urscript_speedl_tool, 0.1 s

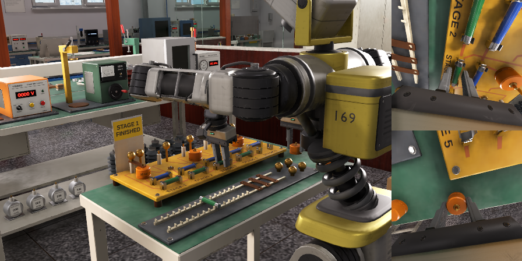R 352 467 1426, 0 100 0, -67 0 74, 43. L 70 441 1221, 13 98 12, -67 0 74, 24. Base. Camera 483, -1 27 96, 100 3 0

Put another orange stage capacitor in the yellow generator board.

speedl(in_tool([0.000, 0.000, -0.019, 0.00, 0.00, 0.00]), a=5) # right
rq_move(179) # right
speedl(in_tool([-0.004, 0.000, -0.024, 0.00, 0.00, 0.00]), a=5) # left
rq_move(198) # left
set_base([0.000, 0.000, 0.00])
